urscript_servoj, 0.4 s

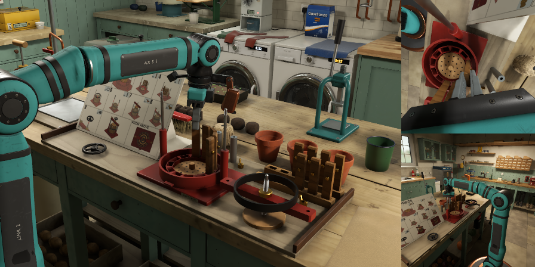R joints -12 -1 93 3 91 50, 620 128 157, -6 4 -100, 62 78 0, 11. Camera 15 -969 660, 45 80 -39, 87 -49 0
servoj([-0.2041, -0.0231, 1.6276, 0.0544, 1.5801, 0.8739])
rq_move(230)

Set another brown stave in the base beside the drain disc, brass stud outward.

servoj([-0.2037, -0.0234, 1.6420, 0.0543, 1.5654, 0.8730])
rq_move(255)
